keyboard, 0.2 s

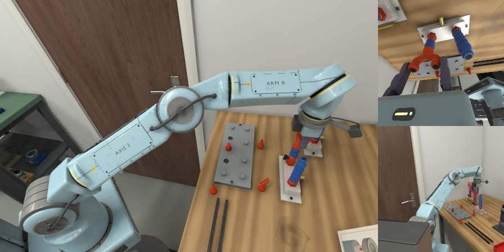R 278 458 367, 1 100 0, -28 0 -96, 62. Camera 633, -8 69 72, 99 12 0

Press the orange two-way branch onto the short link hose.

> f1 x10
